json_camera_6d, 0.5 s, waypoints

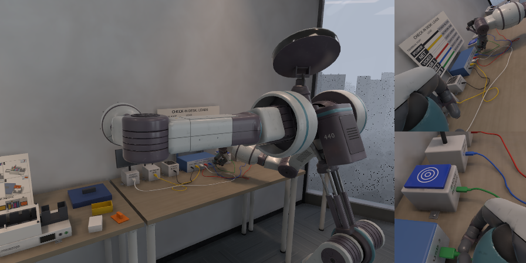R 138 247 1891, -58 68 46, 78 29 55, 0, tips 22 51 133, 28 68 134, 9 56 79. L -260 117 1202, 0 93 36, -30 34 -89, 9, tips 24 -38 133, 26 -80 135, 9 -54 93. Base. Camera 1425, 0 -98 -18
{"right": {"position": [0.138, 0.247, 1.891], "rotation": [-0.239, -0.675, 0.699, 0.780, 0.295, 0.552], "gripper": 0.000, "thumb": [0.022, 0.051, 0.133], "index": [0.028, 0.068, 0.134], "middle": [0.009, 0.056, 0.079]}, "left": {"position": [-0.260, 0.117, 1.202], "rotation": [0.953, 0.110, -0.282, -0.303, 0.340, -0.890], "gripper": 0.009, "thumb": [0.024, -0.038, 0.133], "index": [0.026, -0.080, 0.135], "middle": [0.009, -0.054, 0.093]}, "base": [0.000, 0.000, 0.000]}

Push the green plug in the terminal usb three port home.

{"right": {"position": [0.137, 0.249, 1.893], "rotation": [-0.244, -0.670, 0.701, 0.780, 0.294, 0.553], "gripper": 0.000, "thumb": [0.026, 0.061, 0.128], "index": [0.030, 0.059, 0.130], "middle": [0.009, 0.055, 0.081]}, "left": {"position": [-0.260, 0.118, 1.203], "rotation": [0.953, 0.109, -0.283, -0.303, 0.339, -0.891], "gripper": 0.009, "thumb": [0.024, -0.037, 0.133], "index": [0.026, -0.080, 0.135], "middle": [0.009, -0.054, 0.093]}, "base": [0.000, 0.000, 0.000]}
